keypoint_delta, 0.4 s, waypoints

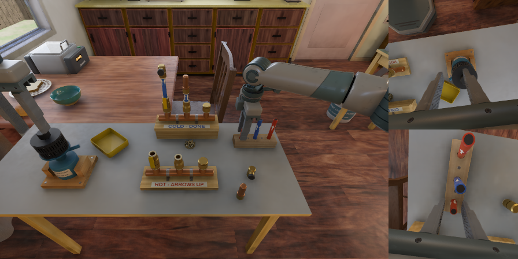R 190 526 538, 0 100 0, 0 0 -100, 38. L -409 329 358, 0 100 0, -100 0 0, 45. Base. Head 0 43. Camera 587, 0 69 73, 100 0 0

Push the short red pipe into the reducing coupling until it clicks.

R500502499500499464500499540 L500500500 B500500500
